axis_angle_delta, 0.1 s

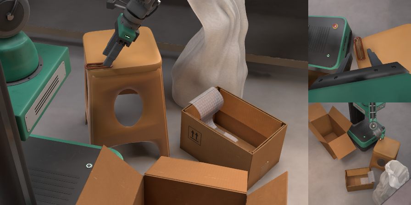R 440 -115 484, -18 49 -85, 94 34 0, 52. Camera -799 -585 1385, 75 19 -64, 24 -97 0

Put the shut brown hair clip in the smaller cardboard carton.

position: 0.0 -0.1 -0.1
